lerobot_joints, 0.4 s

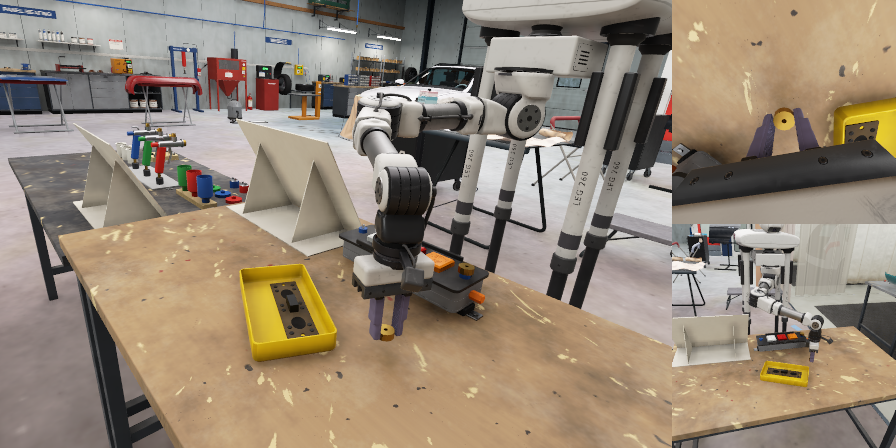R joints 28 88 -99 84 -91 81 -13, 803 134 38, 0 0 -100, 93 -36 0, 27. Torso joints 675. Base. Camera 1222 463 407, -63 -69 -36, -75 65 6
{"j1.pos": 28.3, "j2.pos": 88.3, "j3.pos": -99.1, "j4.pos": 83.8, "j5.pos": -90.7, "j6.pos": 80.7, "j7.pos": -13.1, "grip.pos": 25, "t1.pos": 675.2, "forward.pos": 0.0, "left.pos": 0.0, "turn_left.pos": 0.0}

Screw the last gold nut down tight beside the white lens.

{"j1.pos": 33.2, "j2.pos": 94.6, "j3.pos": -93.9, "j4.pos": 90.0, "j5.pos": -85.6, "j6.pos": 85.9, "j7.pos": -15.7, "grip.pos": 20, "t1.pos": 675.2, "forward.pos": 0.0, "left.pos": -0.1, "turn_left.pos": 0.0}
